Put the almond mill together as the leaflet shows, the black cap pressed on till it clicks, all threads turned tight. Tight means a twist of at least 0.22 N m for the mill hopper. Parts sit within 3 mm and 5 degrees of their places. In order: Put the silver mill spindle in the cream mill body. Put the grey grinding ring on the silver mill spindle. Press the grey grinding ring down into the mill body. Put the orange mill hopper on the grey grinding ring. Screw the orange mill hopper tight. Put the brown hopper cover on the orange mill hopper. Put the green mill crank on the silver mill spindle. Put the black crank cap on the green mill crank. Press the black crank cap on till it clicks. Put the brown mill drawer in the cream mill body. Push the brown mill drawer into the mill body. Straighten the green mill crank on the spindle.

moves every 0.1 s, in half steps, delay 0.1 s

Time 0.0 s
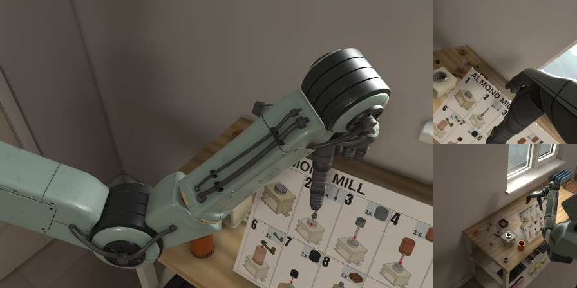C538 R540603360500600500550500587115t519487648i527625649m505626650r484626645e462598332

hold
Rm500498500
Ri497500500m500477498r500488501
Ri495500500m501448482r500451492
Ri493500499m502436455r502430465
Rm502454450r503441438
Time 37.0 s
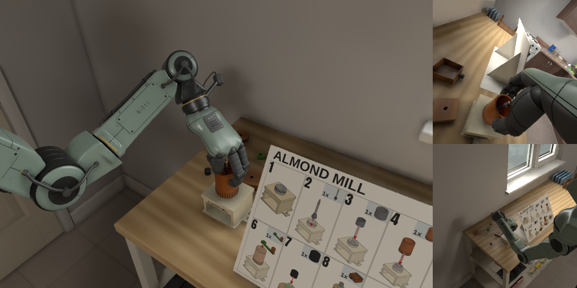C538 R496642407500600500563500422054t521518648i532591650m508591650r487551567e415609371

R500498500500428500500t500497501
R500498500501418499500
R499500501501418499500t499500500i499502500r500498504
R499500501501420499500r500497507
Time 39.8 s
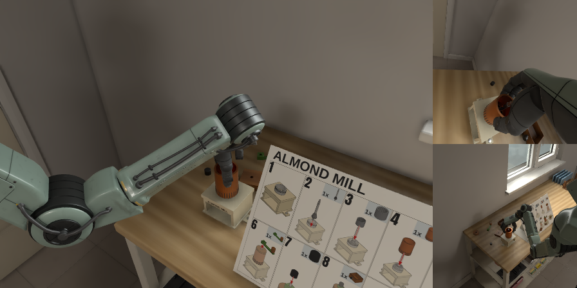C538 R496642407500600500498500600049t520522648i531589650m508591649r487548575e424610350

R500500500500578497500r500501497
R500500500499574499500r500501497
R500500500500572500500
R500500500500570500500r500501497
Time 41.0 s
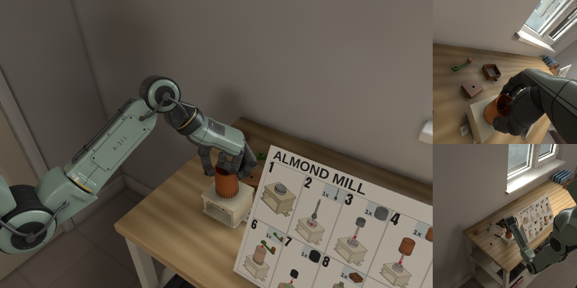C538 R496643408500600500599500490049t521521648i532589650m509591650r487552567e404617355

R500500497499582501500t500522496
R500500497499576501500t500511499i499494499m500495499
R500500497499566501500t499500500i500501500m500501500
R499500496500546500500t500500499
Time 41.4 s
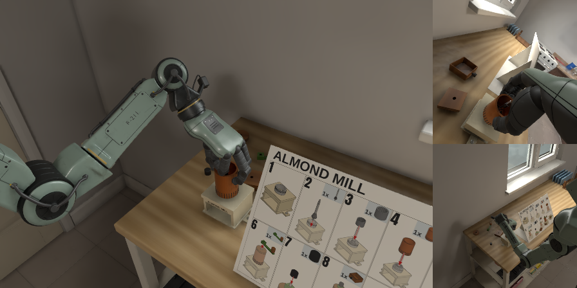C538 R496643408501600500576500435050t521521649i532589650m509590650r487552567e411612367

Rt500500499i500501500m500501500
R499498499t500501500i500501500m500501500
R500498500t500500501i500502500m500502500
Rt500498500i500504500m500504500
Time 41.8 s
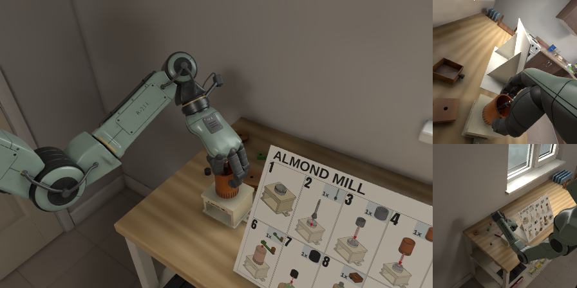C538 R496643407501600500561500421054t521518648i532591650m509592650r487552567e414609371

Rt500498500m500503500
Rt500498500i500502500
R500500500500486500500t499500500i499502500r500498504
R500500500500460500500t499501500i499501500r500497507
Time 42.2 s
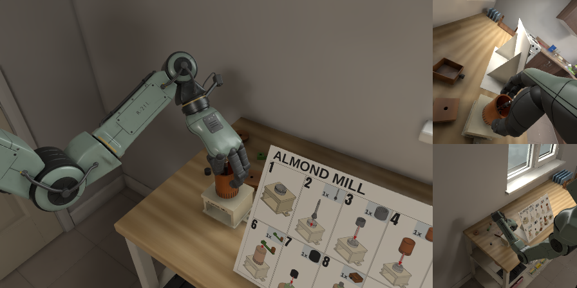C538 R496643407500600500562500421060t521516649i532595650m509595650r487552567e415609371

R500500500500438500500r500497508
R500500500500424500500t499501500r500499507
R499500501500418500500r500499505
R499500501500420500500r500500504
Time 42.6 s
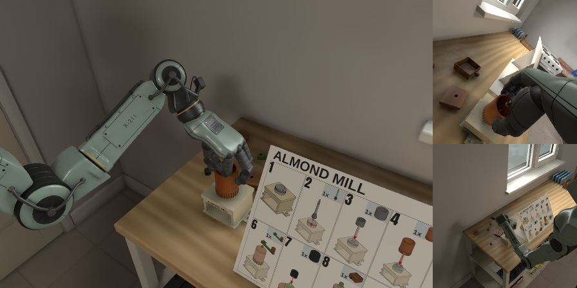C538 R496643407500600499589500454060t520517649i531596650m509595650r487549576e408614363

R500500500501424499500
R500500500503426500500
R500500500501428501500
R500500500501430499500
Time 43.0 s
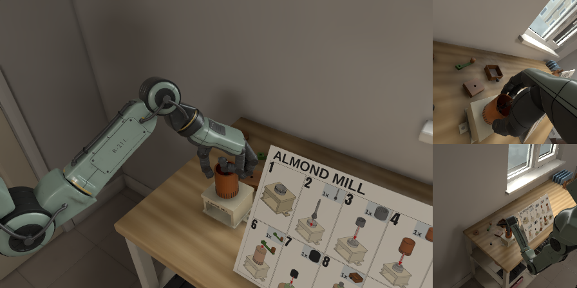C538 R496643407500600499599500511059t520517649i531596650m509595650r487549580e403618353

R500500500501430499500
R499500501501430501500
R499500501501430501500
R500500500501430501500
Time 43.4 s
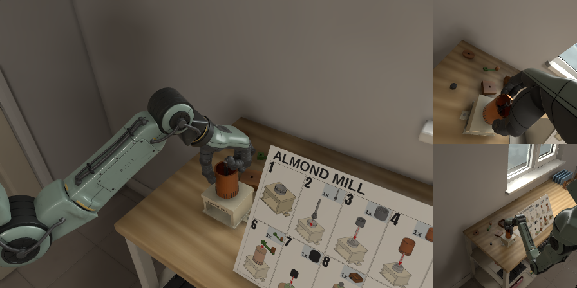C538 R496643408500600499580500560059t520517649i531596650m509595650r487549580e405618348

R501500499501428501500
R500500500501426501500
R500500500501424501500
R500498500500420503500
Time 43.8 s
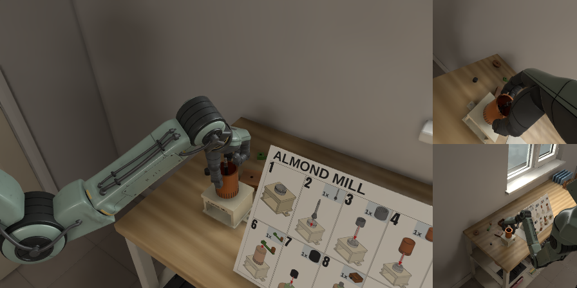C538 R496643408501600500536500593059t520517649i531596650m509595650r487549580e414615348

R500498500500416503500
R500498500499414501500t500501500i499498500m499499500
R500498500499422501500t500505500i499495500m499495500
R500498500500434503500i500494500
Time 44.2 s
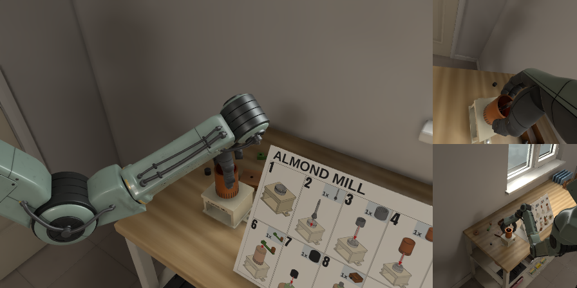C538 R496643407501600500474501596059t520517649i531595650m509595650r487549580e430607352

R500498500500460503500t500505500i500494500m500495500
Rt499499500i500494500m500501500
R499500501500518500500t499507499i499497499m500497499r500500499
R500500500500546500500t500516498i499493499m500493498r500500497
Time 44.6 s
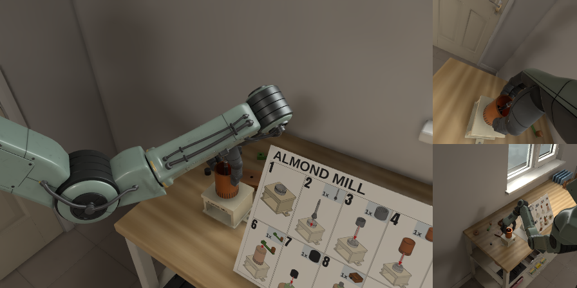C538 R496643408500600500445500583053t520519649i531590651m508592650r487549580e438600356

R500500500500568500500t502525495i499490498m500489497r500500496
R500500500499582499500
R500500500500584497500t503524495i499488497m500488497r500500497
R500500500501582499500r500500497
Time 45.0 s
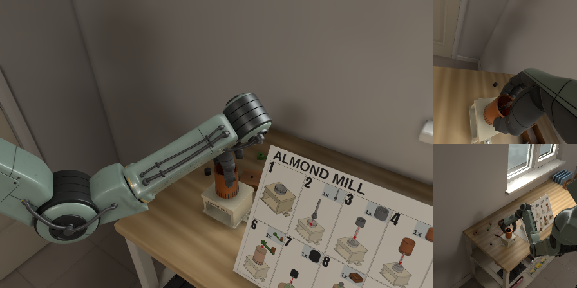C538 R496643407500600499489501599050t519521648i531589650m508591650r487549576e427609351

R500500500500580500500r500500497
R500500500500578500500r500501497
R500500500499574499500
R500500500499572499500r500501497
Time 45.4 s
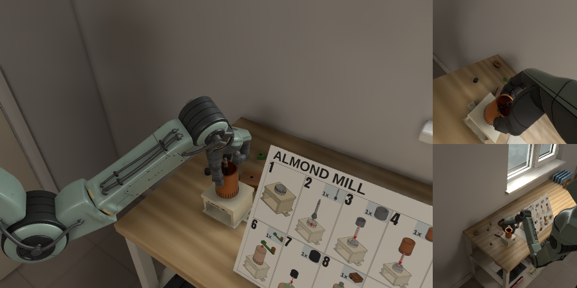C538 R496643408499600500548500587049t520521648i532589650m508591650r487549572e412616348

R500500500500570500500
R500500500500568500500i498487498r500501497
R499500499499570499500
R499500499499570499500
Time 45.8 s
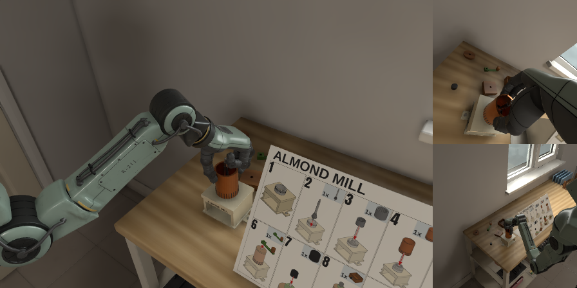C538 R496643408499600500587500550049t520521648i532589650m508591650r487550569e404619349

R500500500500570500500
R501500499500572500500
R500500497500574500500
R500500497499576501500
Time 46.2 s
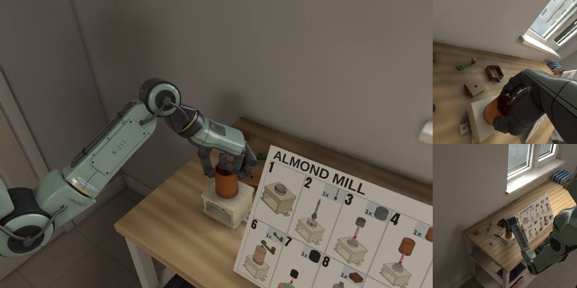C538 R496643408500600500600500498049t521522648i531589650m508591650r487551568e403618354

R500500497499580501500
R499500499499582501500t500518497i498490498m500491498r500501500
R499500499500574500500t500506499i499497499m500497499
R499500499499558499500t499500500i500501500m500501500r500499500
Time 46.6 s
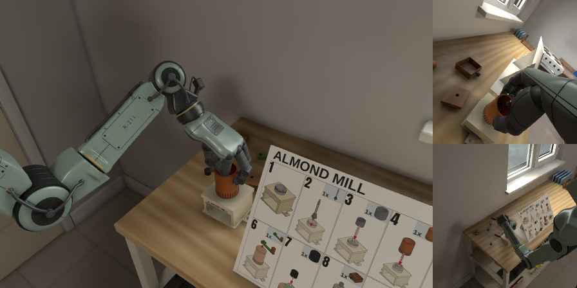C538 R496643408500600500581500441050t521521648i531590650m508591650r487551568e410613365

R499498499499534501500t500499500r500499500
R499498499499508501500i500501500m500501500
R501500499500476500500i500501500m500501500
R500500500500450500500t500498500i500503500m500503500
